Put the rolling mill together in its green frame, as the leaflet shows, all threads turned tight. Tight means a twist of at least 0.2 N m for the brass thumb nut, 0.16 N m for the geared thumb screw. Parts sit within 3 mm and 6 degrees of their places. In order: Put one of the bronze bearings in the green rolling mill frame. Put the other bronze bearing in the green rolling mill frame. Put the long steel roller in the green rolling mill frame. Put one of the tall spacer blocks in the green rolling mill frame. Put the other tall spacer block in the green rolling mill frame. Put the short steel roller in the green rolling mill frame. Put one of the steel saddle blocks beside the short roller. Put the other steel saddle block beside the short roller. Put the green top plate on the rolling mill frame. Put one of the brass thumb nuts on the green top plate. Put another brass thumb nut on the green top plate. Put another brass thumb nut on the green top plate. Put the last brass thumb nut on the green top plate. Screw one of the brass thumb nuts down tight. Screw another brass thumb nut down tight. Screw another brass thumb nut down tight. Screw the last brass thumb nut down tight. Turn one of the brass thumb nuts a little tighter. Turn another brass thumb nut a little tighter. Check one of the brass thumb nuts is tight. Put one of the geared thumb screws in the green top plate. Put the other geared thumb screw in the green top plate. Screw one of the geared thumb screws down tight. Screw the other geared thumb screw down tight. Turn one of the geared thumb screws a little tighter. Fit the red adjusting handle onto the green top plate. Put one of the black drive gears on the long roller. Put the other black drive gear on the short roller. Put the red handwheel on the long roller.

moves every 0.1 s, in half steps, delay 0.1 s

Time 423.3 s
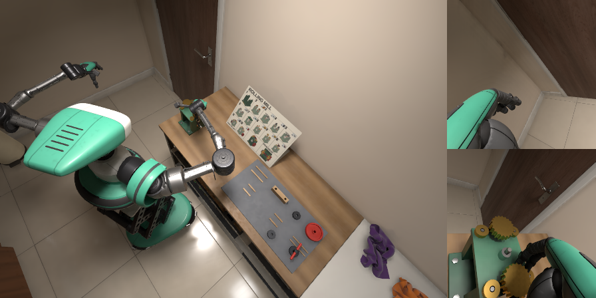C563 R481756438500600501510499599042t511518624i525575625m506573625r490543556l478541551e516702336 L337733476500598522500522402096t515512623i521394624m504394625r487393622l472396602e280699378

R492500500500564500500
R489500500500560500500
R486498502500538500500i497487498m500497499
hold
R486498505499504501500
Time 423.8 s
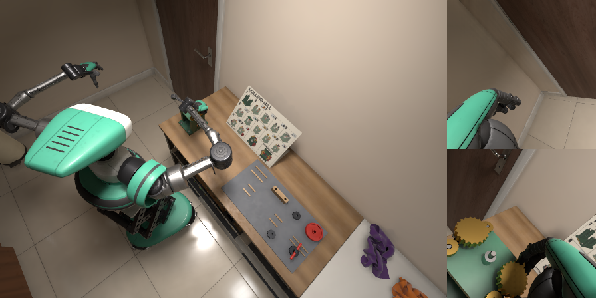C563 R482756437501600502557498582036t508520623i524574625m506568624r490543556l478541551e513701343 L338732475499598522500522402096t515512623i521394624m504394625r487393622l472396602e280699378

hold
hold
Rt511513498i499490498m500498499
Rt504504500i500497500m500499500
Rt500499500i500501500m500501500
Rt501499500i500501500m500501500
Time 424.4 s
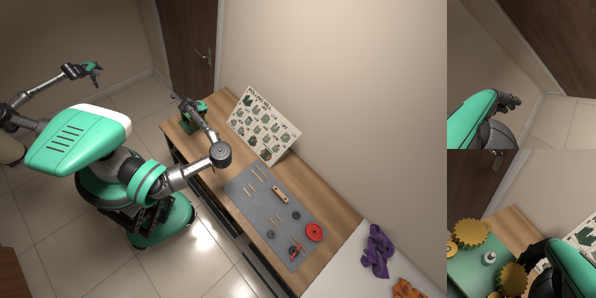C563 R482756437501600501558499581036t507520623i523574626m506569624r490543556l478541551e512701344 L338732475499598522500522402096t515512623i521394624m504394625r487393622l472396602e280699378

Rt502498500i500502500m500502500
R489500502t502498500i500502500m500501500
Rt504496501i500505500m500506500r500499501l500499501
Rt507492501i500507500m501512500r500497503l501498503
Rt508492501i501505500m501512500r500498506l501498505
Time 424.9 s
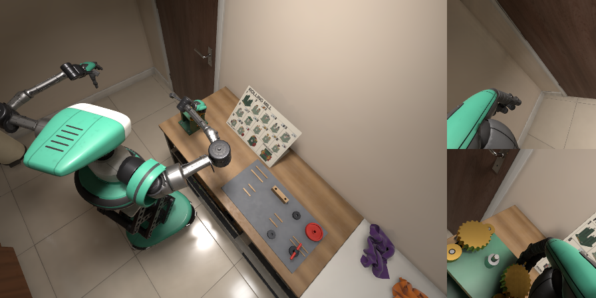C563 R480755437501600501559499581046t507515623i523578626m505574625r490542556l478541551e512701345 L337733476500598521501521402096t515512623i521394624m504394625r487393622l472396602e280699378

Rt505497500m501507500r500499504
Rm500501500r500500503
Rr500500502l500500502
Rr500500502
Rr500500502l500500502
Rr500500502
R500494500500498500500r500500502l500500502
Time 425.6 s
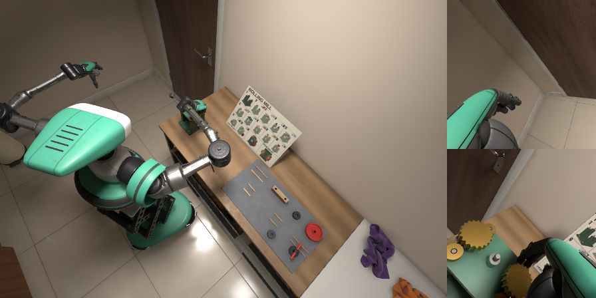C563 R480756437500600501558499581059t514510624i524583626m506584625r490540564l478539558e512701345 L337733476500598521501521402096t515512623i521394624m504394625r487393622l472396602e280699378

R497472503500492500500r500500502e499484499
R496448507500482500500e502478490
R490444515500458500500e503482489
R481450523500436500500
R478464526500426500500
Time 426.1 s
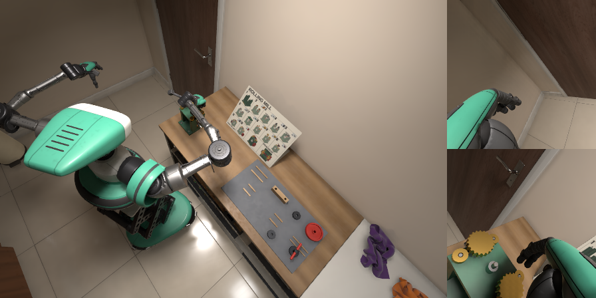C563 R478746440501600501539499592059t514510624i524583626m506584625r490540566l478539560e512698343 L337733476500598522501522402096t515512623i521394624m504394625r487393622l472396602e280699378

R478470529500422500500
R476482530500420500500
R473492530501420501500
R475500529501422501500e485526533
R476506530501422501500e474528549
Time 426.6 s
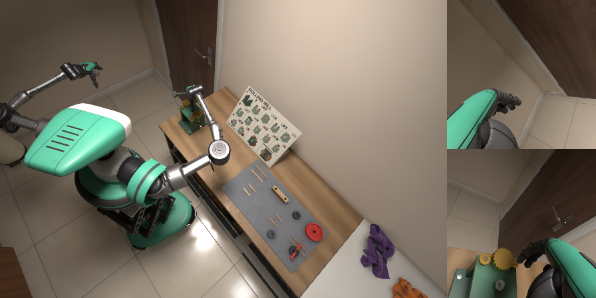C563 R472740447501600500469500595059t514510624i524583626m506584625r490540566l478539560e511701346 L337733476500598522501522402096t515512623i521394624m504394625r487393622l472396602e280699378

R476514530501422501500e465528557
R476526527500422500500
R478532526500426500500
R479538525500432500500
R484542518503450500500
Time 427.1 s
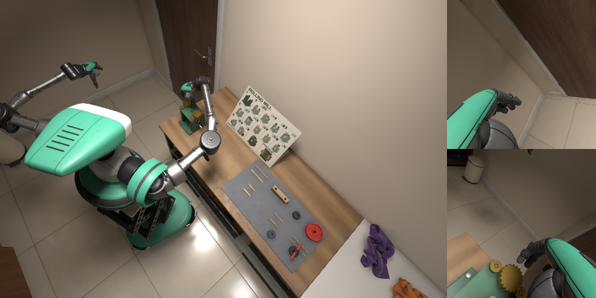C563 R466746455500600500415500553059t514510624i524583626m506584625r490540566l478539560e501709362 L337733476500598522501522402096t515512623i521394624m504394625r487393622l472396602e280699378

R490544510501468499500
R498528504500486500500
R501508501500496500500
hold
R500500500
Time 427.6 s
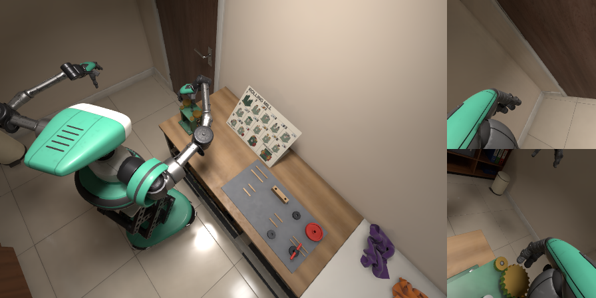C563 R464753457500600500406500534059t514510624i524583626m506584625r490540566l478539560e492713370 L337733476500598521501522402096t515512623i521394624m504394625r487393622l472396602e280699378

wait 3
R500500500
hold
R500500500
hold
hold
R499508501
R497514500
R497512500
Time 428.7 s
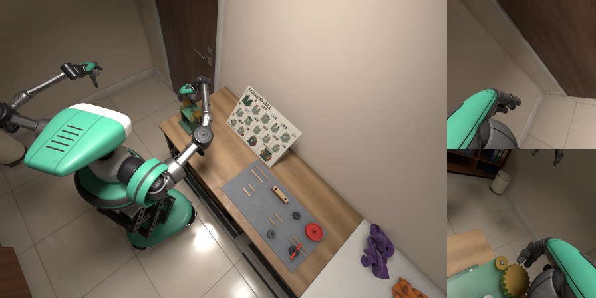C563 R464755457501600501406500534059t514510624i524583626m506584625r490540566l478539560e491713370 L337733476500598521501521402096t515512623i521394624m504394625r487393622l472396602e280699378

hold
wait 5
R501498499
hold
R499498499
hold
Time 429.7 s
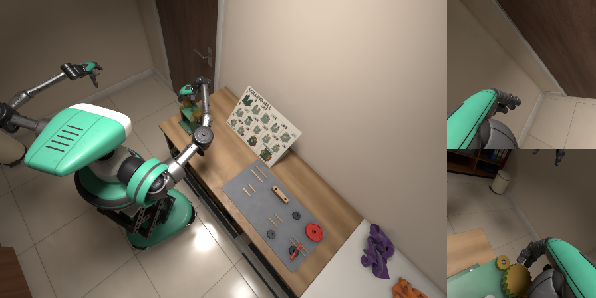C563 R464756457501600501406500534059t514510624i524583626m506584625r490540566l478539560e492714370 L337733476500598521501521402096t515512623i521394624m504394625r487393622l472396602e280699378

Rt501504500i500499499m500498500
Rt501506500i500497499m500495500
Ri500496500
Rt500505500i500495500m500495500
Rt500499500i500495500m500496500
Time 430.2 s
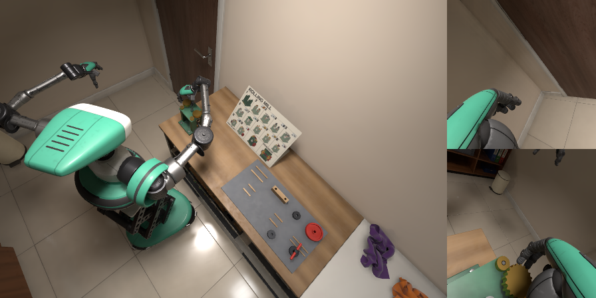C563 R463756457501600501406500534051t515514624i524580625m506580625r490540566l478539560e492714370 L337733476500598521501521402096t515512623i521394624m504394625r487393622l472396602e280699378

Ri500495500m500496500
Ri500495500m500496500
Ri500501500m500496500
Rm500496500
Rt500507500i500496500m500498500
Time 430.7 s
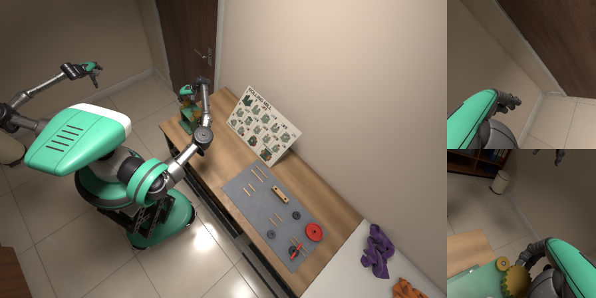C563 R463756457501600501406500534047t515513624i524576625m506575625r490540566l478539560e492714370 L337733476500598521501521402096t515512623i521394624m504394625r487393622l472396602e280699378

Rt501514499i499492499m500495499r500500497l501500497
Rt501520497i499489498m500492497
Rr500500497
Rt501519497i499489498m500490497r500500497l501501497
hold
Rr500500497
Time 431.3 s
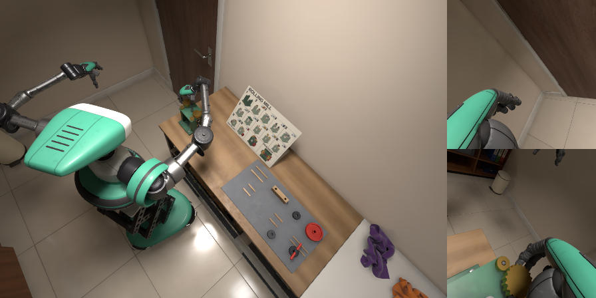C563 R463756457501600501406500534043t515516624i524574625m506574625r490540562l479539556e492714370 L337733476500598521501521402096t515512623i521394624m504394625r487393622l472396602e280699378

Rr500500497l500500498
R501500499500504500500
R503500500500530500500r499501497l500500498e529494478
R503500500500558500500
R503500500501570499500
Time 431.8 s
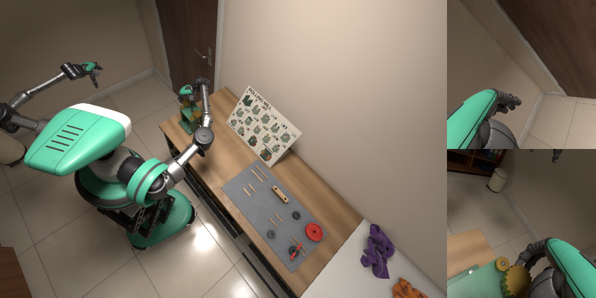C563 R463756457501600500409501542043t515516624i524574625m506574625r490540558l479540553e494714368 L337733476500598521501521402096t515512623i521394624m504394625r487393622l472396602e280699378

R501500499501574501500r500501499l500501499
R501500499501574501500
R501500499500572500500e522464474
R501500499500570500500t503519497r500502499l500501499
R501500499500566500500
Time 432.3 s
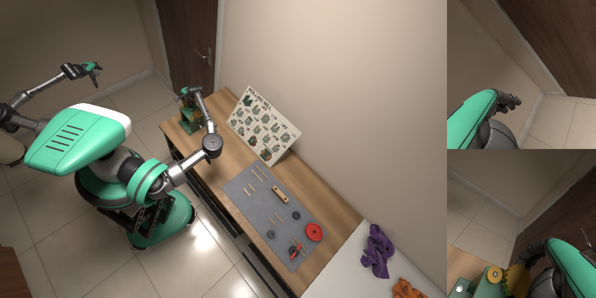C563 R463756457501600500454500589043t514516624i524574625m506574625r490541556l478541551e504708358 L337733476500598521501521402096t515512623i521394624m504394625r487393622l472396602e280699378

R501500499500564500500
R501500499501564499500
R500500497501564499500e484476515
R500500497500562500500
R501500499500562500500
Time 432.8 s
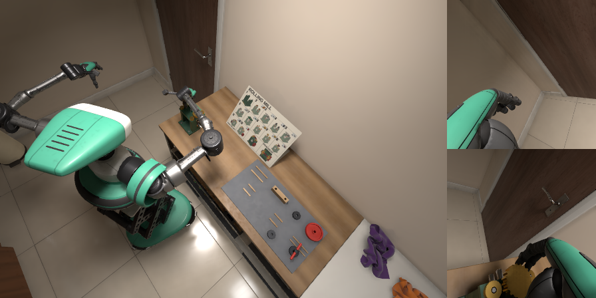C563 R463756457500600501511499599043t514517624i524574625m506575625r490543556l478542550e503701358 L337733476500598521501521402096t515512623i521394624m504394625r487393622l472396602e280699378

R503500497499564499500e468482530
R503500497499564499500
R503500497499564499500t507519497
R500498497500564500500t510519497
R499500499500566500500
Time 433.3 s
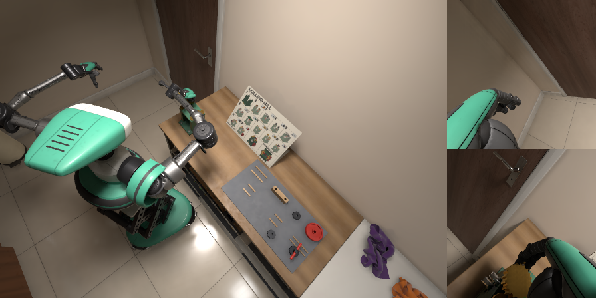C563 R464756457500600501563499578042t509517624i525574625m506574625r490543556l478542550e495698366 L337733476500598521501521402096t515512623i521394624m504394625r487393622l472396602e280700378

R494500500500564500500t514519497i497488498m500493499e446500539
R493500501500560500500
R491498505500538500500t516518496m500496499
R491500508500516500500
hold
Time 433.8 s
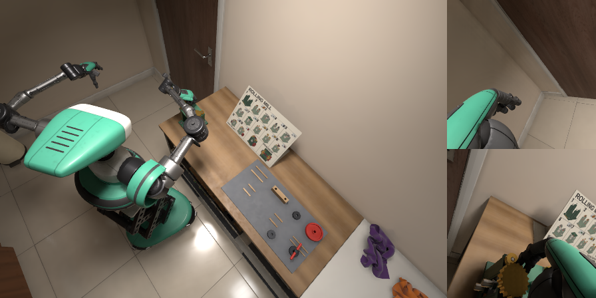C563 R465756456501600501593499537037t507519623i524574626m506570625r490543556l478542550e485699373 L337732475500598522500522402096t515512623i521394624m504394625r487393622l472396602e280699378

R493498510
Rt511513498i498490498m499497499
Rt505504500i499497500m500499500
Rt500499500i500501500m500501500
R491498508t501499500i501501500m501502500
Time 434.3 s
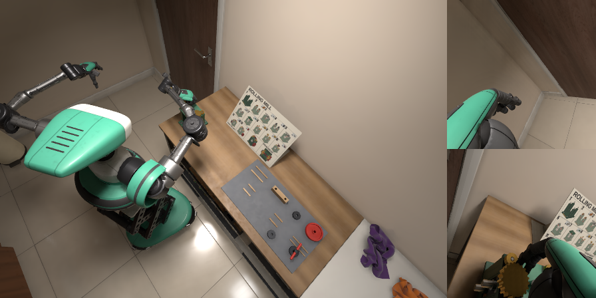C563 R465756456501600501593499536038t506519623i523574626m505570624r490543556l478542550e484699374 L337732475500598522500522402096t515512623i521394624m504394625r487393622l472396602e280699378

Rt502498500i501502500m501502500
Rt502498500i500502500m500501500
Rt504495501i500505500m500506500r500499501l500499501
Rt507492501i500507500m500511500r500499502l501497503
Rt507494501m501511500r500498506l500499504
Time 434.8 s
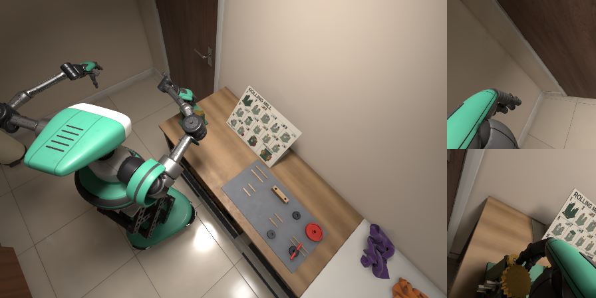C563 R464756457501600501594499535047t507515623i524578626m506575625r490543556l478542551e483699374 L337733476500598521501521402096t515512623i521394624m504394625r487393622l472396602e280699378

Rt505498500m500505500r500499504l500499503
Rt503500500r500497504l501499505
Rm500498500r500498503l501499504
Rr500499503l501500504
Rl500500502
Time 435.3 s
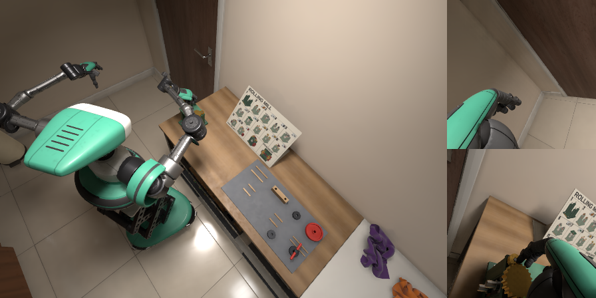C563 R464756457501600501593499536059t514510624i524584626m506584625r490539562l479539557e483699374 L337733476500598521501521402096t515512623i521394624m504394625r487393622l472396602e280699378

Rr500500502
R501496499r500501502
R507474490
R518452478500504500500
R540450446500510500500
R561462419499514501500e569472442
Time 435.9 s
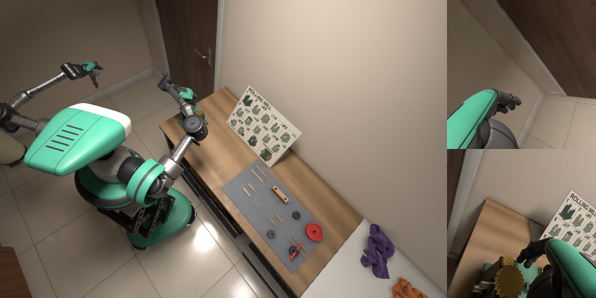C563 R465750455501600501594499535059t515510624i524584626m506583625r490540566l479539559e486696372 L337733476500598521501521402096t515512623i521394624m504394625r487393622l472396602e280699378

R571470404499516501500e575472428
R574470401499516501500
R573474399497516500500
R574470401497516500500e558484410
R574470401497516500500e547472404
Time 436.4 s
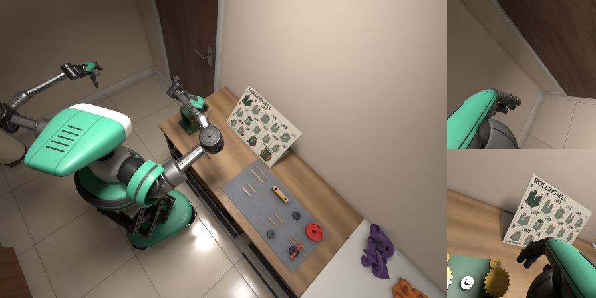C563 R483742431500600502598499522059t515510624i524584626m506583625r490540566l479539559e504691353 L337733475500598521500521402096t515512623i521394624m504394625r487393622l472396602e280699378

R573470399497518500500e542476398
R574472398497518500500e538494399
R574476398497516500500e533510398
R574480398497516500500e528520395
R574486398497518500500e521526393
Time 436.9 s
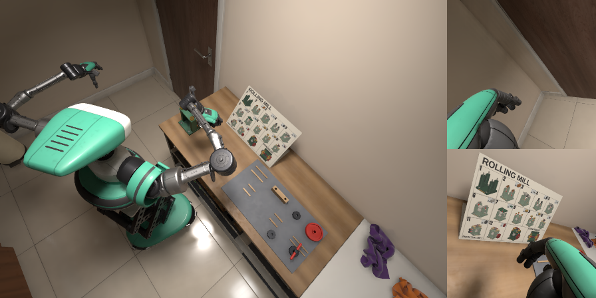C563 R502734404500600502600500507059t515510624i524584626m506583625r490540566l479539559e516688326 L337733476500598522501522402096t515512623i521394624m504394625r487393622l472396602e280699378

R577490398497518500500e514534392
R577496398499518499500e505540391
R576500397499518499500
R576500397497518500500
R576500399499516501500
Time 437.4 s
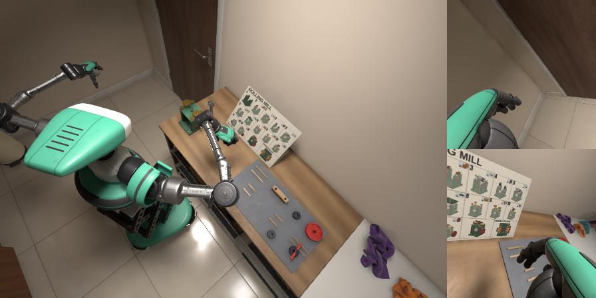C563 R522732377501600501600500491059t515510624i524584626m506583625r490540566l479539559e518698297 L337733476500598521501521402096t515512623i521394624m504394625r487393622l472396602e280699378

R576500399499516499500
R576500397499518499500
R576500397499518499500
R576500397499518499500
R576500399499518499500
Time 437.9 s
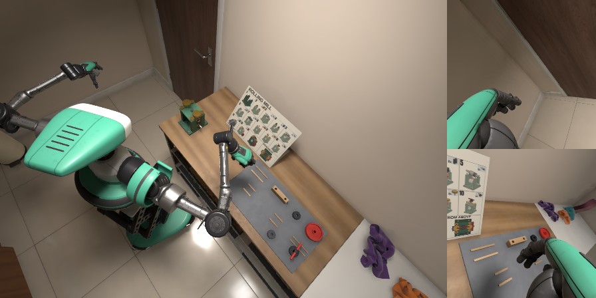C563 R542732350500600501597500476059t515510624i524584626m506583625r490540566l479539559e511712275 L337733476500598521501521402096t515512623i521394624m504394625r487393622l472396602e280699378

R576502399497516500500e468536459
R576506399497516500500
R574516401499516499500
R574530401499516499500
R573544405499516499500e473524476
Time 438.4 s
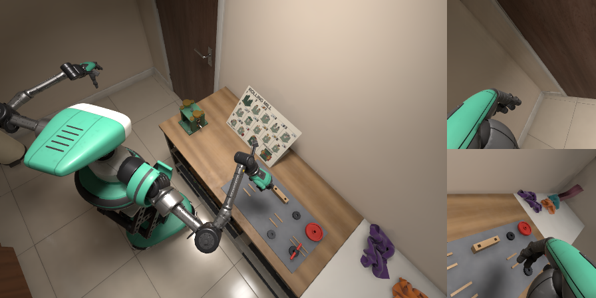C563 R562734323500600500592500461059t515510624i524584626m506583625r490540566l479539559e503721264 L337733476500598521501521402096t515512623i521394624m504394625r487393622l472396602e280699378

R568556409499516499500
R567560413500516497500
R567562410500516497500
R568562412500514497500
R567564413499514499500e496508498
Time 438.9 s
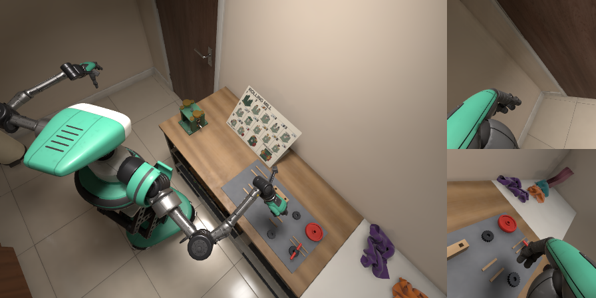C563 R580748299500600501586501448059t515510624i524584626m506583625r490540566l479539559e496725258 L337733476500598521501521402096t515512623i521394624m504394625r487393622l472396602e280699378

R567564413499514499500
R567564413499516499500
R565560415500516497500
R562558417499514496500
R555550430499510496500
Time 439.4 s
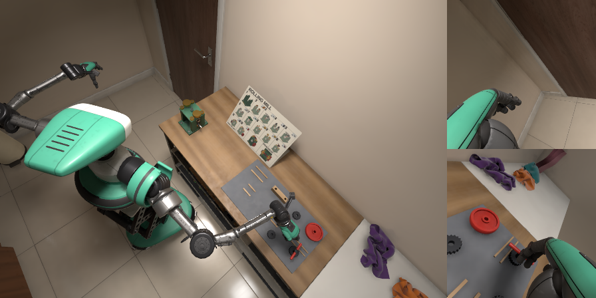C563 R598765275499600501578501437059t515510624i524584626m506583625r490540566l479539559e499724260 L337733476500598521501521402096t515512623i521394624m504394625r487393622l472396602e280699378

R544538445499508499500
R528520468499506499500
hold
hold
hold
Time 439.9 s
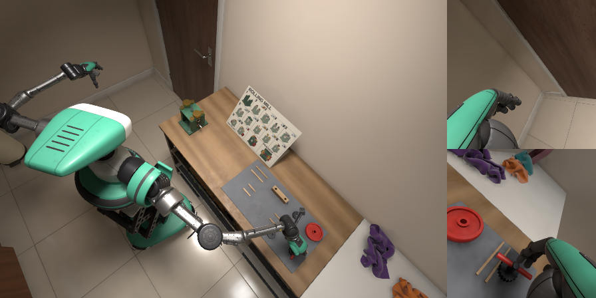C563 R607774263499600500574501432059t515510624i524584626m506583625r490540566l479539559e504721266 L337733475500598522501522402096t515512623i521394624m504394625r487393622l472396602e280699378

hold
hold
R501500501
R501500501
R501500501
hold
